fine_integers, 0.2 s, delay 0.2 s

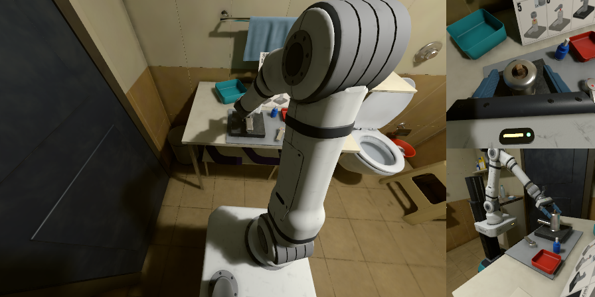R 628 58 146, 79 -20 -58, -25 -97 -1, 80. Base. Camera -3 155 622, 59 4 -80, 7 -100 0
62843,5797,14626,26745,-3493,13905,7956,0,0,0

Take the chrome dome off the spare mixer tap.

62902,5800,14310,26735,-3484,13917,3956,-3,0,-1
